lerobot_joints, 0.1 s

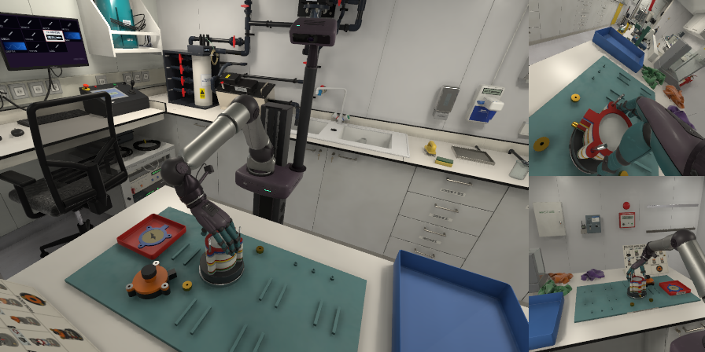R joints -9 45 -12 62 46 82 -99, 612 137 134, -7 -1 -100, 1 100 -1, 96, tips 15 -12 123, 21 106 124, 4 107 125, -13 107 122, -28 104 103. Torso joints 695. Base. Camera 1087 473 661, -81 -35 -47, -43 90 6
{"j1.pos": -9.0, "j2.pos": 44.6, "j3.pos": -12.4, "j4.pos": 62.3, "j5.pos": 45.8, "j6.pos": 81.5, "j7.pos": -98.8, "grip.pos": 100, "thumb_x.pos": 15.2, "thumb_y.pos": -12.4, "thumb_z.pos": 122.8, "index_x.pos": 21.2, "index_y.pos": 105.6, "index_z.pos": 124.3, "middle_x.pos": 4.4, "middle_y.pos": 107.1, "middle_z.pos": 125.3, "ring_x.pos": -12.8, "ring_y.pos": 107.0, "ring_z.pos": 121.6, "little_x.pos": -27.7, "little_y.pos": 103.7, "little_z.pos": 102.6, "t1.pos": 694.7, "forward.pos": 0.0, "left.pos": 0.0, "turn_left.pos": 0.0}

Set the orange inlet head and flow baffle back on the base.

{"j1.pos": -9.0, "j2.pos": 44.5, "j3.pos": -12.4, "j4.pos": 62.0, "j5.pos": 45.8, "j6.pos": 81.9, "j7.pos": -98.5, "grip.pos": 100, "thumb_x.pos": 15.0, "thumb_y.pos": -13.0, "thumb_z.pos": 122.7, "index_x.pos": 21.2, "index_y.pos": 105.9, "index_z.pos": 124.1, "middle_x.pos": 4.4, "middle_y.pos": 107.4, "middle_z.pos": 125.1, "ring_x.pos": -12.7, "ring_y.pos": 106.6, "ring_z.pos": 121.5, "little_x.pos": -27.8, "little_y.pos": 104.6, "little_z.pos": 102.4, "t1.pos": 694.7, "forward.pos": 0.0, "left.pos": 0.0, "turn_left.pos": 0.0}
